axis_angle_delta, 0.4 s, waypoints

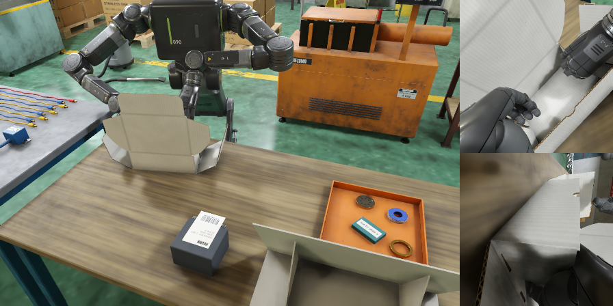R 491 -116 22, 70 -1 -71, 2 100 0, 0, tips 15 41 123, 21 54 125, 5 51 124, -12 49 121, -27 48 108. L 394 47 126, -7 1 -100, -96 26 7, 63, tips 15 -4 125, 21 -80 126, 4 -84 125, -12 -83 122, -27 -84 109. Base. Camera 1489 363 778, -80 -11 -59, -11 99 -4

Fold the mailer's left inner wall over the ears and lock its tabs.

right position: 0.1 -0.2 -0.6; rotation: -0.60 0.74 -0.29 0.4; thumb: 0.3 2.6 -1.2; index: -0.2 -2.6 -1.5; middle: 0.0 -1.1 -0.6; ring: 0.0 -0.2 -0.1; little: 0.0 0.0 0.0
left position: 1.6 2.7 0.9; rotation: -0.27 -0.18 -0.95 16.6; gripper: 5.5; thumb: 0.0 -0.6 0.0; index: 0.0 -0.2 0.0; middle: 0.0 0.2 0.0; ring: 0.0 0.0 0.0; little: 0.0 0.1 0.0
base: 0.0 0.0 0.0
